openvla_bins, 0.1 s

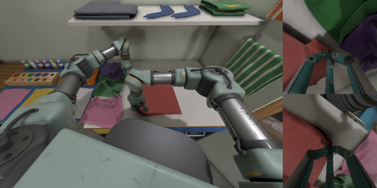R -29 84 580, -3 61 79, -100 1 -5, 2, tips 0 -6 147, 8 7 148, -9 6 147. L -107 -157 753, 0 58 82, -97 -20 14, 2, tips 0 8 147, 8 -5 147, -7 -5 148. Base. Head 18 52. Camera 1313, 0 -61 -79

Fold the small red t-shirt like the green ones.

129 128 128 128 125 131 44 128 128 128 128 128 128 128 128 128 136 126 125 132 128 128 48 128 128 128 128 128 128 128 128 128 128 128 128 128 128
